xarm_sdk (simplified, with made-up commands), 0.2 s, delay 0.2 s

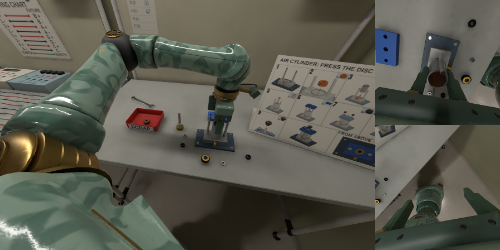R 464 -227 263, 0 0 -100, 0 -100 0, 110. L 495 187 80, 0 0 -100, -85 -53 0, 39. Base. Head 42 44. Camera 182 55 395, 54 48 -69, 67 -75 0
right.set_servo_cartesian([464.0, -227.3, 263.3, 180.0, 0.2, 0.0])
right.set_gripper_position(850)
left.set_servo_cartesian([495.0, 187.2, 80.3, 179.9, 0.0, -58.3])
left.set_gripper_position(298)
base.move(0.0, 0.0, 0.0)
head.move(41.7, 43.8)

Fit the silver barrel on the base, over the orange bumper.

right.set_servo_cartesian([463.9, -227.2, 263.3, 180.0, 0.2, 0.0])
left.set_servo_cartesian([494.6, 187.5, 76.2, 179.9, 0.0, -58.3])
left.set_gripper_position(220)
base.move(-0.2, 0.0, 0.0)
